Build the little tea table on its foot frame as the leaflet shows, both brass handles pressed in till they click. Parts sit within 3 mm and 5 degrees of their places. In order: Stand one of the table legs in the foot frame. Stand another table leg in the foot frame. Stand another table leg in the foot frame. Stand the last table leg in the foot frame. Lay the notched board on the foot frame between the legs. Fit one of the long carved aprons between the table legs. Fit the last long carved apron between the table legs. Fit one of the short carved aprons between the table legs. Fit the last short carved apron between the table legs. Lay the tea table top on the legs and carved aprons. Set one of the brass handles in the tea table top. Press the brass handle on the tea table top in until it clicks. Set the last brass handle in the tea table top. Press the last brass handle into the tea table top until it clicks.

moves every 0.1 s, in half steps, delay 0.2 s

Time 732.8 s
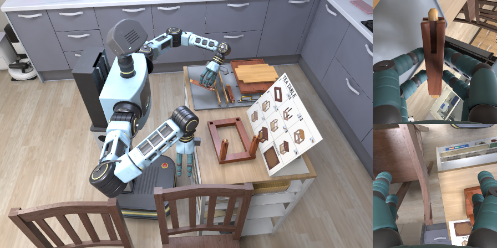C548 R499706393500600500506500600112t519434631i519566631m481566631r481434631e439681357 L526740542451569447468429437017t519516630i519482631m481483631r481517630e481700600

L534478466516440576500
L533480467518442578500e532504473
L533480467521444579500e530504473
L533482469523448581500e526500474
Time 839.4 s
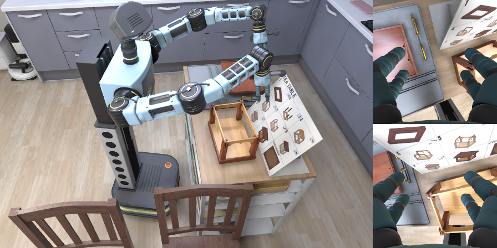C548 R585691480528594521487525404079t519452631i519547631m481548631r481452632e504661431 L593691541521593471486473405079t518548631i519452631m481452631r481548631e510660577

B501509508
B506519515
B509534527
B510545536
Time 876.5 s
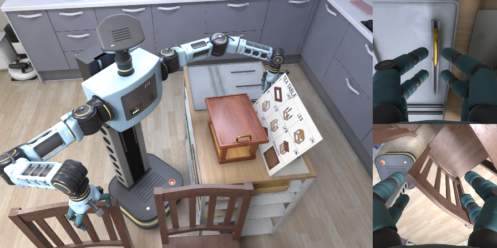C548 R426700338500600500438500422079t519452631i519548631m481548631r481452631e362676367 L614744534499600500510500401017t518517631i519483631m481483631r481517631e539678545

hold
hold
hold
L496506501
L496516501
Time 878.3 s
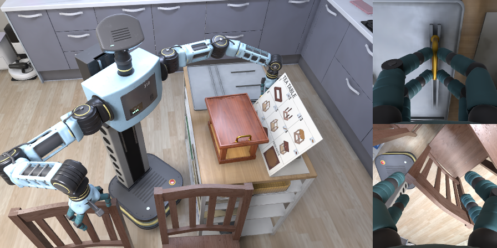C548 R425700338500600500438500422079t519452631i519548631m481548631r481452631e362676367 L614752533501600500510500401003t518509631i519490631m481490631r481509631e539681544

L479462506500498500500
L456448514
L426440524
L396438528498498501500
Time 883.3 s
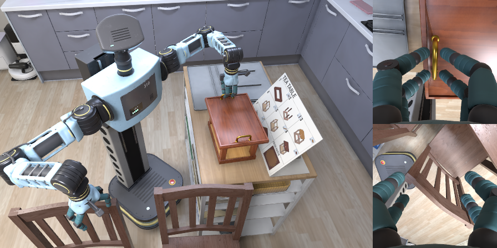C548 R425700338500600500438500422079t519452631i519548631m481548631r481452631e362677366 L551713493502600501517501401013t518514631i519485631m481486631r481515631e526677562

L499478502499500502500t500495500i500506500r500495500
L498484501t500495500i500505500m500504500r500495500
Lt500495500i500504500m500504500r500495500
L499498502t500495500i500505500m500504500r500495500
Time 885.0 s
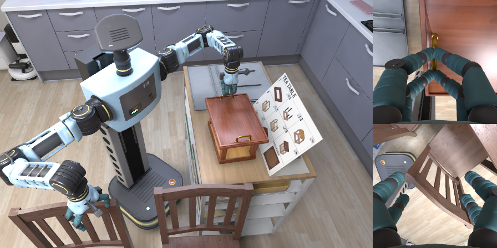C548 R425700338500600500438500422079t519452631i519548631m481548631r481452631e362676366 L550712493501600500516500401000t518504630i519494631m481494631r481504630e526677562

L502478508500500500500t500528503i500475503m500475503r500527504
L509456520496500493500t500540502i500459501m500460501r500542502
L516436537493500483500t500536499i500462499m500463500r500539500
L527426563492500469500
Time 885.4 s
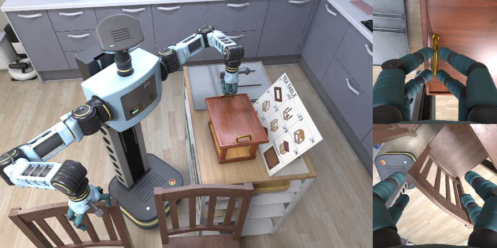C548 R426700338500600500438500422079t519452631i519548631m481548631r481452631e362677366 L551710493501600500516500401019t518519633i519484633m481483632r481516632e526677562

L537424583489500457500i500489498
L543428594487498452500e432540547
L543434592489498451500e435548542
L534450574492500461500e449540528
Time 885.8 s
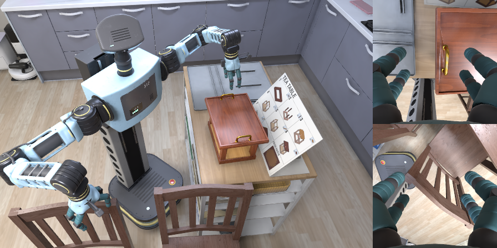C548 R425700338500600500438500422079t519452631i519548631m481548631r481452631e362677366 L556698503519598494515491402078t518547631i519453631m481453632r481547631e520679567

L524466552495500472500e463526518
L514482529e476512512
Le487502507
hold
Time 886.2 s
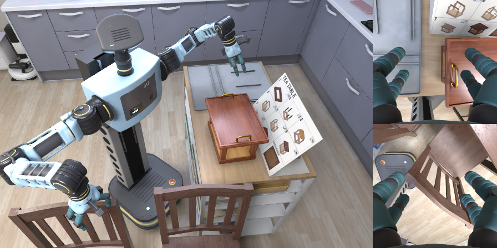C548 R425699338500600500438500422079t519452631i519548631m481548631r481452631e362677366 L562690515539591489513483402079t518548631i519452631m481452631r481548631e510685573

hold
hold
hold
hold
hold
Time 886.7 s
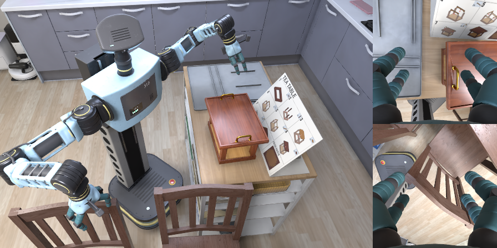C548 R425699338500600500438500422079t519452631i519548631m481548631r481452631e362677366 L563689516540591489513483402079t518548631i519452631m481452631r481548631e509685574

L498500501
hold
hold
hold
L498500501499500498500
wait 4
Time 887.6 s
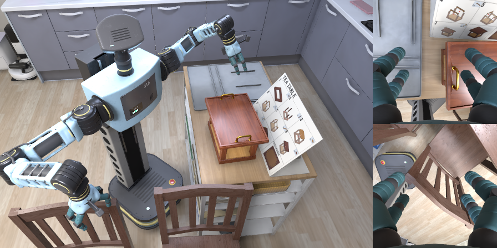C548 R425700338500600500438500422079t519452631i519548631m481548631r481452631e362677366 L563689516541591489513483402079t518548631i519452631m481452631r481548631e509685574

hold
hold
hold
hold
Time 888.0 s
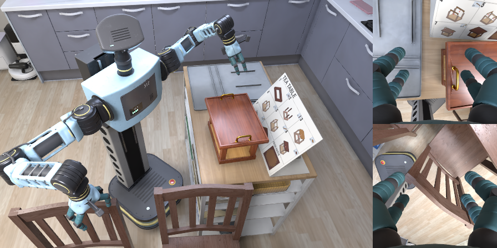C548 R425700338500600500438500422079t519452631i519548631m481548631r481452631e362677366 L563689516541591489513483402079t518548631i519452631m481452631r481548631e509685574

hold
hold
hold
hold
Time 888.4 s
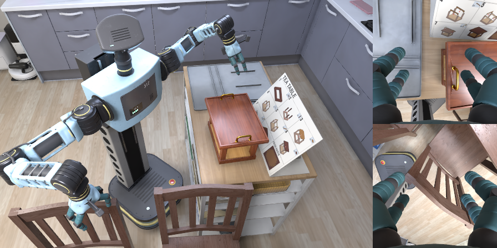C548 R425700338500600500438500422079t519452631i519548631m481548631r481452631e362677366 L563689516541591489513483402079t518548631i519452631m481452631r481548631e509685574

done
